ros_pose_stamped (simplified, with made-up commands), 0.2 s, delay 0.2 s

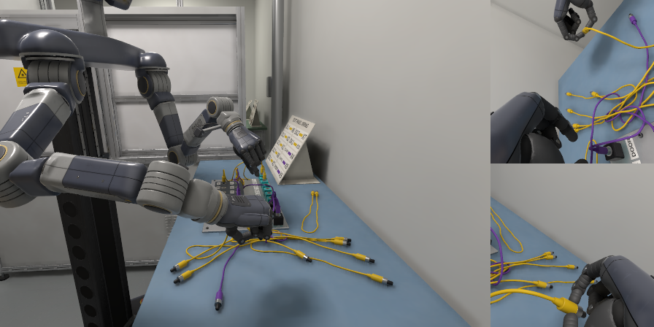R 607 -283 113, 15 36 -92, 79 51 33, 2, tips 18 34 106, 20 57 108, 7 45 63, -11 43 56, -22 42 51. L 537 -14 169, 38 13 -92, -54 83 -10, 12, tips 15 -27 124, 15 -66 125, 6 -43 74, -10 -40 66, -21 -39 59. Base. Camera 715 -768 405, -25 93 -26, 97 26 -1
right_pose: {position: {x: 0.6071, y: -0.2828, z: 0.1128}, orientation: {x: -0.452, y: -0.870, z: -0.197, w: 0.014}}
right_gripper: {position: 0.0020}
right_thumb: {thumb_x: 0.0176, thumb_y: 0.0344, thumb_z: 0.1061}
right_index: {index_x: 0.0204, index_y: 0.0575, index_z: 0.1077}
right_middle: {middle_x: 0.0067, middle_y: 0.0454, middle_z: 0.0627}
right_ring: {ring_x: -0.0105, ring_y: 0.0431, ring_z: 0.0559}
right_little: {little_x: -0.0218, little_y: 0.0420, little_z: 0.0509}
left_pose: {position: {x: 0.5373, y: -0.0138, z: 0.1691}, orientation: {x: -0.289, y: 0.935, z: 0.008, w: 0.203}}
left_gripper: {position: 0.0122}
left_thumb: {thumb_x: 0.0150, thumb_y: -0.0274, thumb_z: 0.1241}
left_index: {index_x: 0.0152, index_y: -0.0658, index_z: 0.1250}
left_middle: {middle_x: 0.0063, middle_y: -0.0434, middle_z: 0.0741}
left_ring: {ring_x: -0.0097, ring_y: -0.0403, ring_z: 0.0663}
left_little: {little_x: -0.0214, little_y: -0.0388, little_z: 0.0591}
base: {forward: 0.0000, left: 0.0000, turn_left: 0.000}

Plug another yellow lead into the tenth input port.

right_pose: {position: {x: 0.5641, y: -0.2070, z: 0.1344}, orientation: {x: -0.388, y: -0.827, z: -0.384, w: 0.131}}
right_gripper: {position: 0.0000}
right_thumb: {thumb_x: 0.0188, thumb_y: 0.0457, thumb_z: 0.1007}
right_index: {index_x: 0.0202, index_y: 0.0455, index_z: 0.1005}
right_middle: {middle_x: 0.0067, middle_y: 0.0454, middle_z: 0.0626}
right_ring: {ring_x: -0.0107, ring_y: 0.0432, ring_z: 0.0556}
right_little: {little_x: -0.0215, little_y: 0.0419, little_z: 0.0513}
left_pose: {position: {x: 0.4976, y: -0.0437, z: 0.1967}, orientation: {x: -0.188, y: 0.921, z: -0.018, w: 0.340}}
left_gripper: {position: 0.0123}
left_thumb: {thumb_x: 0.0151, thumb_y: -0.0273, thumb_z: 0.1241}
left_index: {index_x: 0.0150, index_y: -0.0658, index_z: 0.1249}
left_middle: {middle_x: 0.0064, middle_y: -0.0426, middle_z: 0.0733}
left_ring: {ring_x: -0.0098, ring_y: -0.0400, ring_z: 0.0659}
left_little: {little_x: -0.0205, little_y: -0.0388, little_z: 0.0584}
base: {forward: 0.0001, left: -0.0001, turn_left: 0.000}
